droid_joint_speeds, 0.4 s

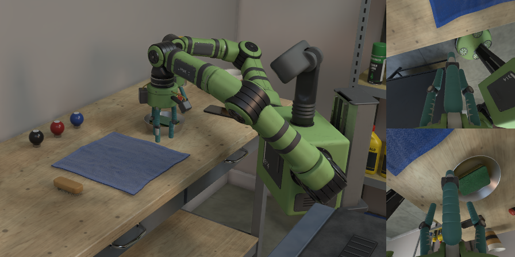R joints 17 113 -2 104 115 -100 -33, 335 -458 109, 0 -1 -100, 72 -70 0, 83. L joints 137 -1 -111 60 141 -98 24, 449 -35 205, 0 0 -100, -53 -85 0, 40. Torso joints 602. Camera 738 1475 894, -22 -89 -40, -97 23 4

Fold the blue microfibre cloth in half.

[-0.32, 0.25, 0.38, 0.58, 0.30, 0.40, 0.62, 0.19, -0.30, -0.05, 0.04, 0.05, -0.25, 0.19, -0.62, 0.61, 0.002]
